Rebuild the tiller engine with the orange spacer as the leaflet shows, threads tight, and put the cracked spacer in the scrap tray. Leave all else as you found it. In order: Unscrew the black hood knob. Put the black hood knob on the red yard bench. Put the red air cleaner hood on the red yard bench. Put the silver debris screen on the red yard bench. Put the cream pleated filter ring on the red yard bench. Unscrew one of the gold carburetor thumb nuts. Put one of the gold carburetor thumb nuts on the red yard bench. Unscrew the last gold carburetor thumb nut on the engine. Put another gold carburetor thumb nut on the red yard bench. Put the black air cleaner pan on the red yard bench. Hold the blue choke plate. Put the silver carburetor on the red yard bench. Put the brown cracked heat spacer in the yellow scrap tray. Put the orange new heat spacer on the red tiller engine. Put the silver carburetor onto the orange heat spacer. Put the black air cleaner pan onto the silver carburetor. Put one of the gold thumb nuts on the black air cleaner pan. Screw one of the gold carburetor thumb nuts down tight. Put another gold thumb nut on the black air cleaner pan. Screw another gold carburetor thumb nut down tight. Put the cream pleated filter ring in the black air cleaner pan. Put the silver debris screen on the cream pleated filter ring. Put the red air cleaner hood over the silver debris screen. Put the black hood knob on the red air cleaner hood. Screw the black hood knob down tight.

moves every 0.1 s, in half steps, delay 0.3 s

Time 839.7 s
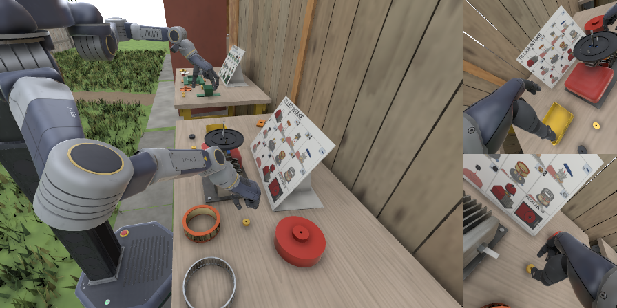C534 R513627370500600500598500521014t515526624i515567625m506544574r490540566l478539559e453543301 L469569499500600500403500522094t515507624i524398625m506399625r490460566l479461559e369514529

R479406556t500501500i500499500m499500500r500500499l501500500e532454527
R479408559t500503499i500497499m500500499r500500499l500500499e532456532
R478410562t500497501i500503501m500500502r500500502l500500501e534456542
R476412566l500500501e535458551
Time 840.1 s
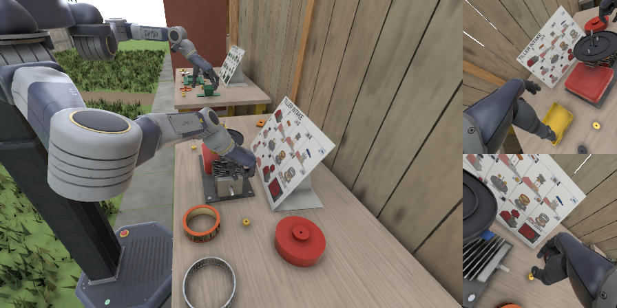C534 R509606382500600500598500521008t515530623i515563624m506544573r490540565l479539559e459533304 L469569499500600500403500522094t515507624i524398625m506399625r490460566l479461559e369514529

R473418572e535462558 Le503500501
R472426578e535464570
R471438581e534470578
R470452583e530478583
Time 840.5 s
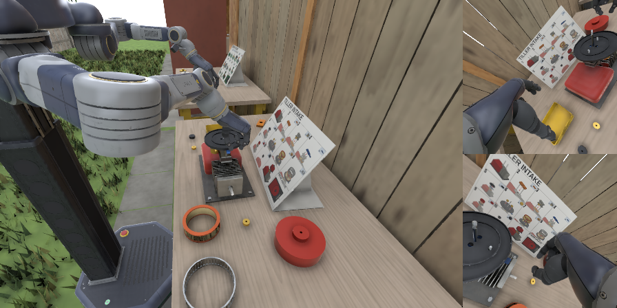C534 R504586396500600500598500521010t515529624i516564625m506543574r490540566l479539559e466523313 L469569499500600500403500522094t515507624i524398625m506399625r490460566l479461559e369514529

R471474581e524488582
R473496572e518498579
R480516553
R488532529
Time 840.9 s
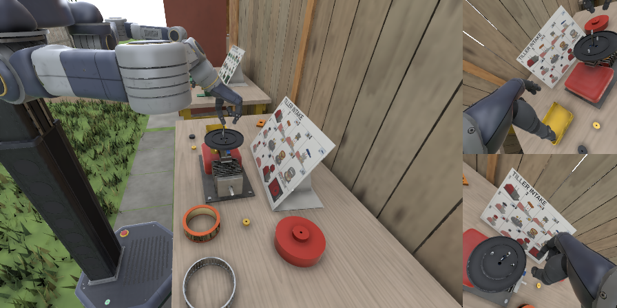C534 R498572414500600500598500521011t515528624i516565625m506543574r490540566l479539559e473516330 L469569499500600500403500522094t515507624i524398625m506399625r490460566l479461559e369513529

R493544512
R498548501
R499542498e502516503
R498528497t500501500i500499500e499508503
